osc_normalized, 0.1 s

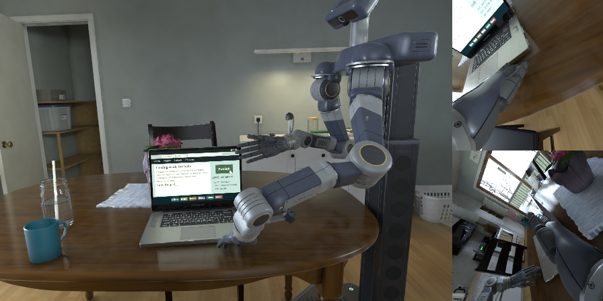R 386 86 1027, 33 94 1, 93 -32 -17, 30, tips 56 104 75, 27 144 96, 4 154 101, -18 145 98, -40 123 85. L 462 414 753, 1 5 -100, -26 96 5, 35, tips 55 -104 75, 27 -144 97, 4 -164 87, -18 -145 97, -40 -123 85. Camera 477 1102 1198, 4 -98 -18, -100 -4 -3

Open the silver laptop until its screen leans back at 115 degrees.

[0.013, -0.101, 0.009, 0.100, 0.028, 0.005, 0.30, 0.000, 0.000, 0.000, 0.000, 0.000, 0.000, 0.001, 0.004, -0.006, 0.000, 0.002, -0.006, 0.000, 0.000, 0.000, 0.000, 0.000, 0.000, 0.000, 0.000, 0.000, 0.59, 0.000, 0.000, 0.000, 0.000, 0.000, 0.000, 0.000, 0.000, 0.000, 0.000, 0.000, 0.000, 0.000, 0.000, 0.000]
